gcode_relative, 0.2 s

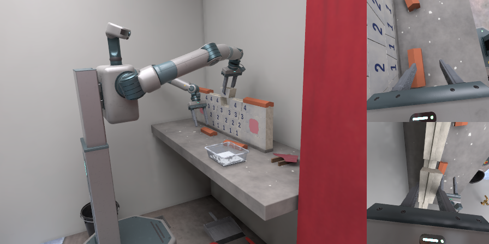R 774 36 307, 0 41 -91, -100 0 0, 49. L 627 150 76, -1 -41 -91, -100 2 0, 74. Base. Camera -245 -1559 592, 38 89 -25, 91 -41 -6

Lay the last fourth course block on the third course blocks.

T1 G91 G1 X-0.1 Y-0.1 Z-27.5 A0.0 B0.0 C0.0 S39.3
T2 G91 G1 X19.6 Y-0.6 Z0.1
